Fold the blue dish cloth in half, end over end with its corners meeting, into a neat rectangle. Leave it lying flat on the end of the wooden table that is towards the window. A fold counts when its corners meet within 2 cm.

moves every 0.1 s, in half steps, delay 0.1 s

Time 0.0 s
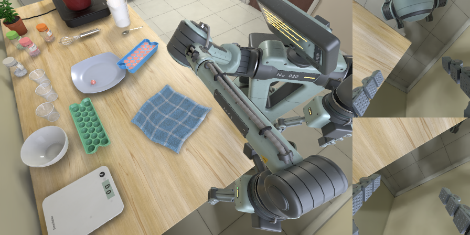C559 R533614262500600500599500484116e505566342 L578614302500600500599500484116e661568302

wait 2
R500502500
Re496492499 L500502500e502492497
Re493484500 Le502486494
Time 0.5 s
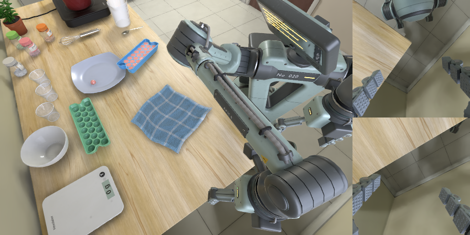C559 R533614262500600500599500484116e504566342 L578614302500600500599500484116e661567301

Re493480500 Le503484492
Re490480500 Le503482492
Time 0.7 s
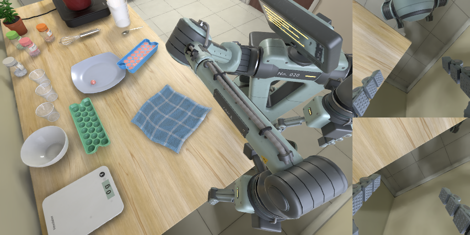C559 R533614262500600500599500484116e504564342 L578614302500600500599500483116e662565301

Re490478500 Le503480492
Re490476500 Le501478491
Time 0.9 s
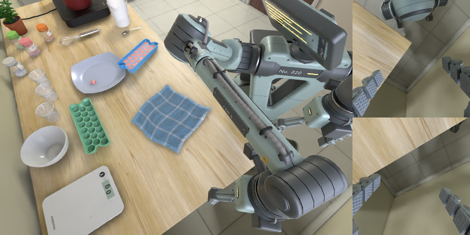C559 R533614262500600500599500483116e502561342 L578614302500600500599500484116e662563300

Re490474498 Le502476490
Re490472498 Le502474490
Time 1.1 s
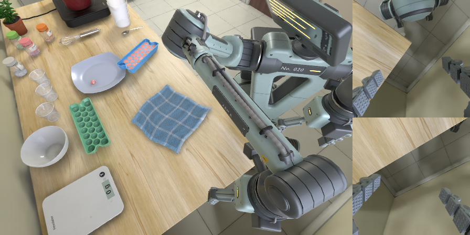C559 R533614262500600500599500484116e501558341 L578614302500600500599500484116e662560299

Re491472499 Le501474491
Re491472499 Le501476491
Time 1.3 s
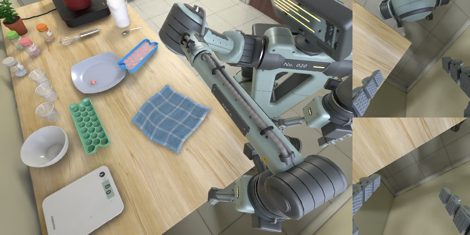C559 R533614262500600500599500484116e500555341 L578614302500600500599500484116e662557298

Re491472496 Le500476490
Re491472496 Le500474490
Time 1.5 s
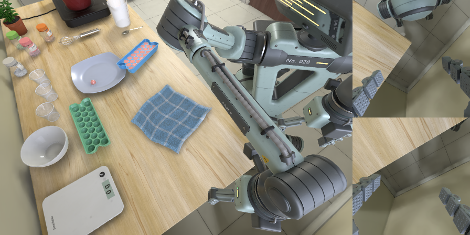C559 R533614262500600500599500484116e499552341 L578614302500600500599500484116e662555297

Re492472497 Le500474490
Re493472495 Le499474492
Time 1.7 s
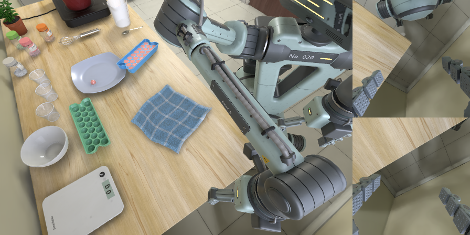C559 R533614262500600500599500484116e499549340 L578614302500600500599500484116e662552295

Re495474497 Le500476493
Re495478497 Le499482494
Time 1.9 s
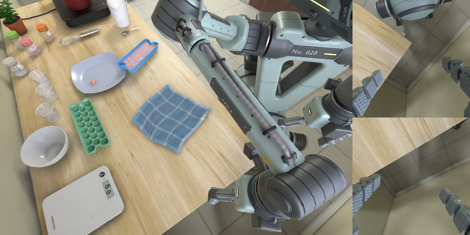C559 R533614262500600500599500483116e498546340 L578614302500600500599500484116e662549295

R500498500e497484498 L500498500e499486494
Re497488498 Le500488497
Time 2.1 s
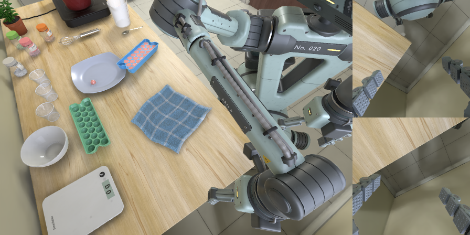C559 R533614262500600500599500484116e498544339 L578614302500600500599500484116e662547294

hold
hold
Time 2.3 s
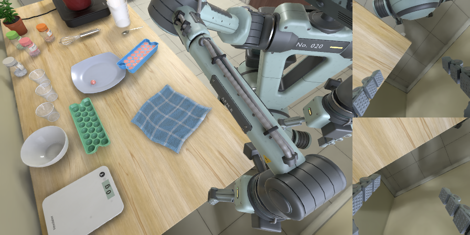C559 R533614262500600500599500484116e497543339 L578614302500600500599500484116e662546294

hold
hold
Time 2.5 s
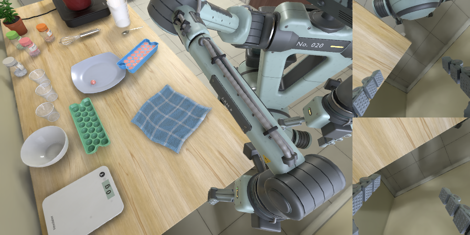C559 R533614262500600500599500484116e497543339 L578614302500600500599500484116e662547294

R484498513497504500492e480506515 L494500505504498501492
R466500528497510500484e457520531 L485502511509496501484
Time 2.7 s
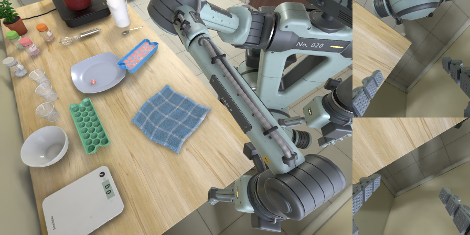C559 R531614263500600499598500482116e496544341 L577614302500600501599500484116e662547294

R450502540496516499500e441536546 L477504518512494501500
R438504550494520501477e436542563 L473506520514492500477
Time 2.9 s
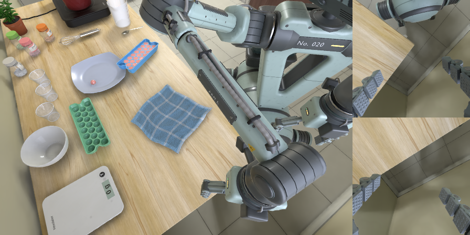C559 R526614268500600498597500476114e489547346 L575614304499600506599501486116e660547293

R427504559494524501500e439542577 L468506524519490501500
R421504564494526501479e440552582 L466506528520490502475
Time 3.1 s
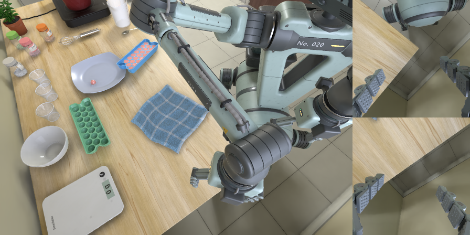C559 R518615274499600495595499468093e482552354 L571615307499599513599502490098e657549292

R419504567494526501500 L465506529520490502500
R420506569494528501493 L465506529520490502492
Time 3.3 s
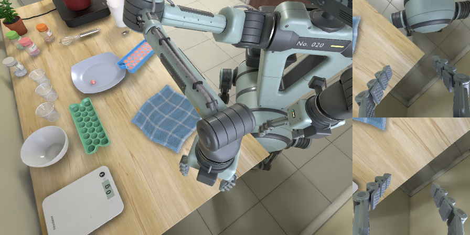C559 R509615281498600492591498458085e475559364 L567616310497598520600504494085e654552291

R422506573496528499500 L465508529520488502500
R424508574500528497489 L465510529520488502489
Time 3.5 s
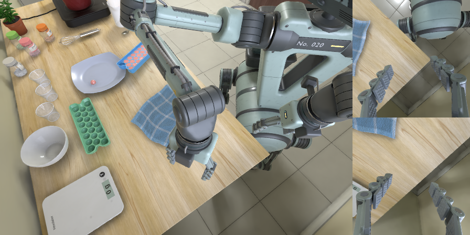C559 R498616291498599489584496447076e471565374 L562617314495595530600505500075e651555290

R427510576501526496500 L465512529520490502500
R432510579501526496489 L467512530520490502490
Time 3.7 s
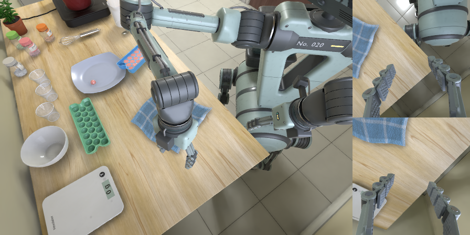C559 R492617297499599489580494440069e468572383 L559618316494593535600506504069e648558289

R434512583502528494500 L467512530520490502500
R440514585504528491490 L465514532520488502490
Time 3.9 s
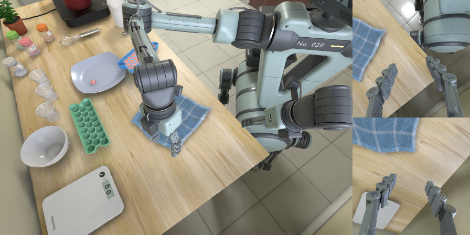C559 R483619308501599489571492430059e467581393 L555620320491589544599506509060e646562288

R448516588506528485500 L465516532519488504500e485528494
R455518593508528481490 L470516533519490504490e485530494
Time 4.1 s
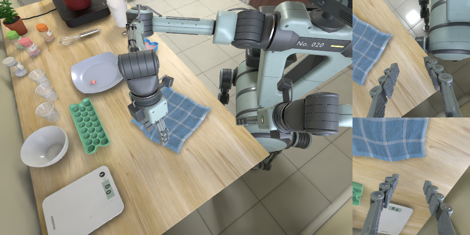C559 R478620316505599490565489424053e467590401 L552621323488587549599506513053e644565288

R463520594511526481500 L470520533520490502500e483530496
R469522596512524479490e521548561 L471520531519490501490e483534496
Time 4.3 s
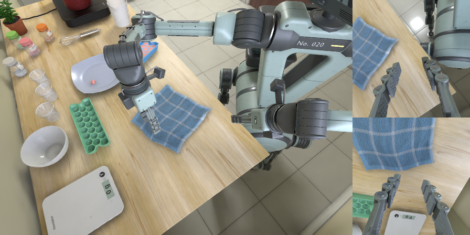C559 R473623328513599493554487417043e469599407 L547624327485581556598506518044e642568287

R478522594512522476500e523526565 L472520529516490501500e486536495
R483520593513522475491e525506566 L475520532515492503490e488534496
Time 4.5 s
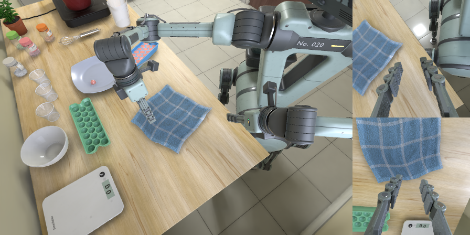C559 R470625339522597495545486412036e472603415 L544626331482578560597505522036e640572287

R488520590514522473500e526492567 L478522528515492503500e490532498
R492522587514520473500e529486567 L477520526516492501500
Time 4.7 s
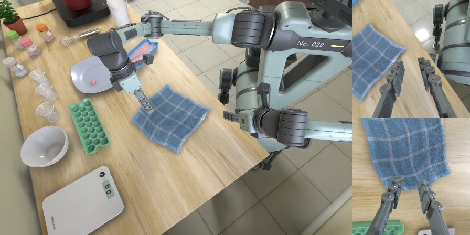C559 R469628349531595498536486408030e475602423 L542629334480574564597504525030e639576286

R499522585514520473500e529482559 L479520527514492500500
R500522583514520473500e530476558 L480520525513494502500
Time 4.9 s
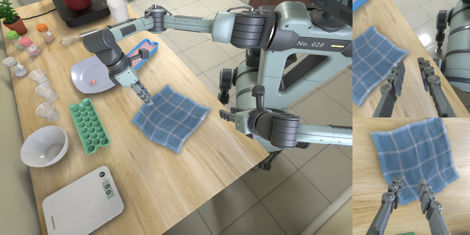C559 R469630356539592499529487405030e478601430 L540630336479571567596503527030e637579286

R501522582512518472500e531476553 L483522525512494504500
R504520581512518472500e530472548 L483522525512494501500
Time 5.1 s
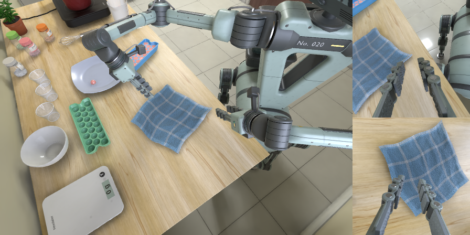C559 R469632365548588500521489403030e481598436 L538633339476568570595503530030e636583286

R505520579512518472500e529472542 L483520525512494501500
R507522578512518472500e525466534 L481520523512492501500
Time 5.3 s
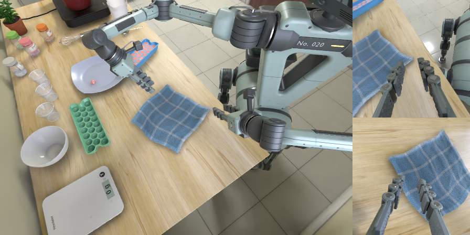C559 R469635376560580500510493401030e485595441 L535635342474563573595502532030e635587286

R507520571513516475500e523456530 L483518520510494502500
R505518562510514478500e516456519 L487516518509496501500
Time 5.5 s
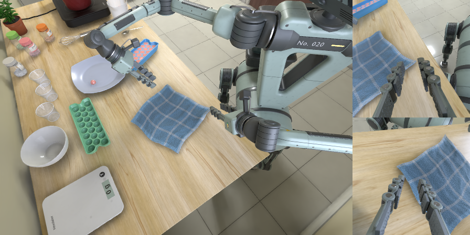C559 R470637382565576500505496400030e487590445 L534637344472561574594501534030e634590286

R504512547509512484500e510454510 L491512513507496500500
R503508531506508492500e505460503 L491508509504496501500
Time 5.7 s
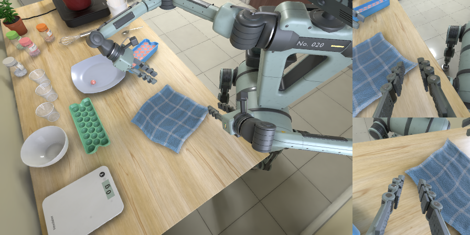C559 R470638388570571499500499400030e489585446 L532639346471559576593500535030e634592287

R502504514502504497500 L497504505
R502502504501500498500
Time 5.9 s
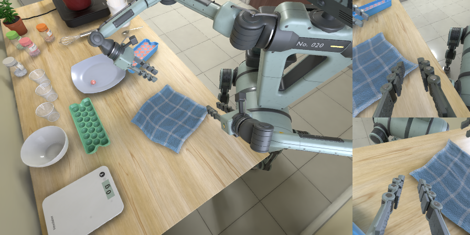C559 R470639390572570499498500400030e489583447 L532639346470558576593500536030e633593287

hold
R498500499
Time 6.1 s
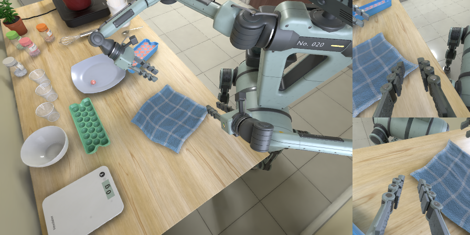C559 R470639390572570499499500400030e489583447 L532639346470558576593500536030e634593287

R501500498 L500500500
R512506496e505486503 L498506506
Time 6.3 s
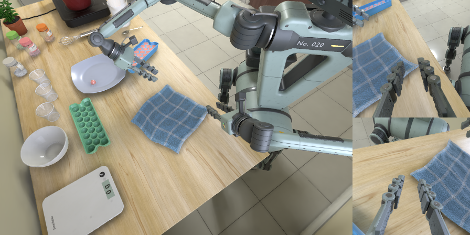C559 R471639390572570499499500400030e489583447 L532639346470558576593500536030e634593287

R526512494e510472507 L499514512
R535518492500502500500e509464504 L500518517500502500500
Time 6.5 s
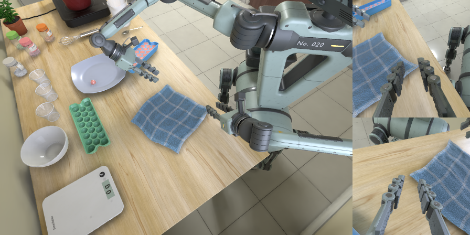C559 R474641389572570499499500400030e490580447 L532641348470558576593500536030e633594287

R536522491e511466505 L501522520
R535526492e510484507 L498528520
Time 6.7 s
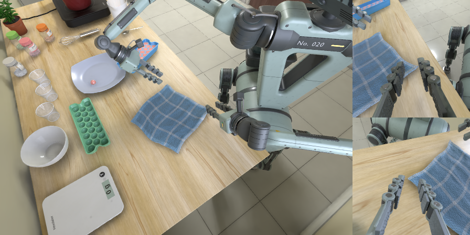C559 R477643388572570499498500400030e491576447 L532643350471558576594500535030e632595287

R533532494e509498509 L496532519
R524536497e504504505 L499534516
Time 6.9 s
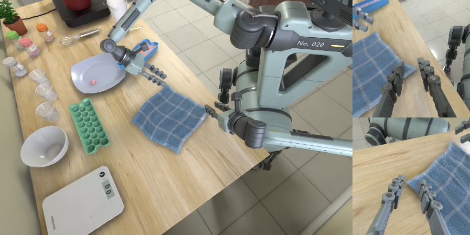C559 R481646388572570499498500400030e491576448 L531647352471558576594500535030e631597288

R514532498e498502499 L498534513
R507524497e498502499 L497526508
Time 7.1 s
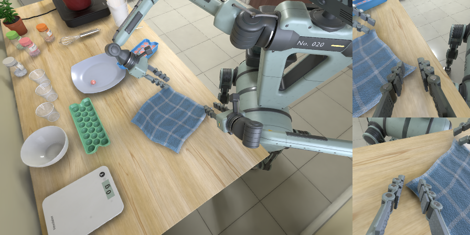C559 R483650387572570499498500400030e491576448 L531650353471558576594500535030e630599288

R503516500 L498516503
R502510501 L500512503
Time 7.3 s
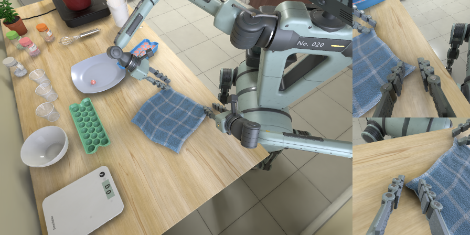C559 R483651387572570498498500400030e491576448 L531651354470558576593501536030e630600289

R502510501500500500492 L502512501500502497494
L502512501500502497500
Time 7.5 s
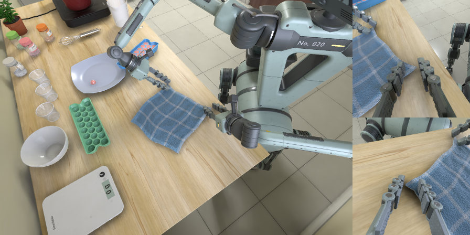C559 R483651387572570497498499400030e491576448 L531651353470557576594501535030e630600289

hold
hold
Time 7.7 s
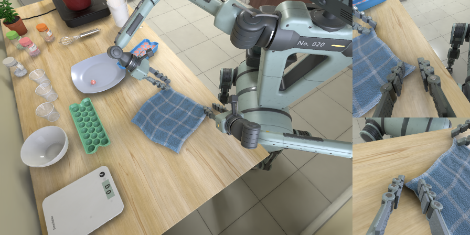C559 R483651387572569497498498400030e491577448 L531651353470557576594502535030e630600289

R500508503504500501500
hold
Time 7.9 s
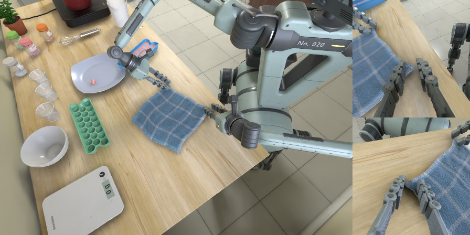C559 R483651387572569497497498400023e491577448 L530651353470557576593502536024e630600289

hold
hold
R500510503503500500494 L503512502498502496493
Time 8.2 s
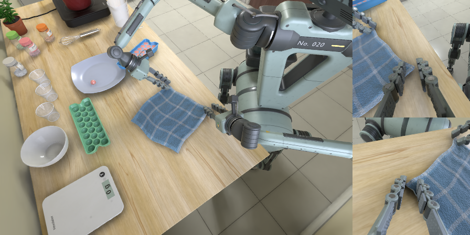C559 R483651387572569497497499400023e491577448 L530651353470557576593502536024e630601289

R500510500 L499512502
R499510494503500502494 L494512501499500494490
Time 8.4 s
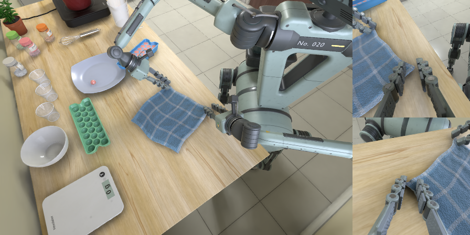C559 R483651387572569497497498400017e491577448 L530651353470557576594502535024e630600289

R499510492 L490512500
R500510493504500501494 L490512500498502496490
